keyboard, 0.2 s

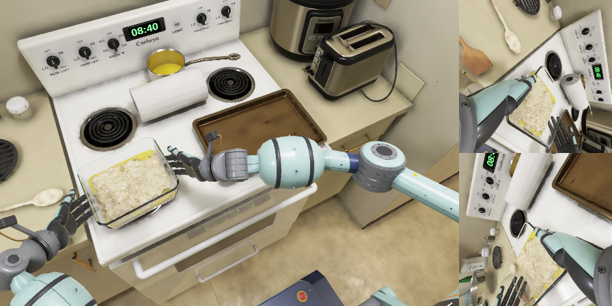R -175 691 388, -96 11 -27, -11 73 68, 29, tips 56 104 75, 29 142 98, 7 153 102, -15 144 98. L -300 690 309, 78 10 62, 47 -75 -47, 29, tips 55 -104 74, 28 -142 97, 5 -153 102, -17 -142 100. Camera 821, 1 84 55, 100 -2 0

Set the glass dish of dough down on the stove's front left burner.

R> f1 s1 x15 index -1 2 -2 middle -1 -1 0 L> f1 x15
